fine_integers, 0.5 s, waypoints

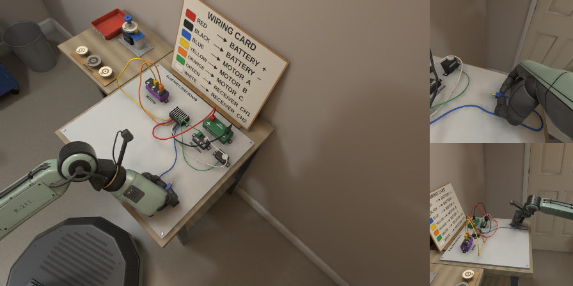R 450 -283 3, 43 -14 -89, -32 -95 0, 0, tips 21 42 128, 24 67 131, 8 53 77, -14 51 68. Base. Camera 315 -431 717, 42 12 -90, 45 -89 9
44973,-28258,250,29449,-4920,7024,0,2085,4179,12822,2447,6736,13109,837,5338,7663,-1365,5064,6825,0,0,0

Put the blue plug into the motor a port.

48291,-23590,6371,29006,-1128,3592,0,2523,6463,11538,2947,4517,11573,837,5377,7623,-1362,5061,6816,-17,1,-3
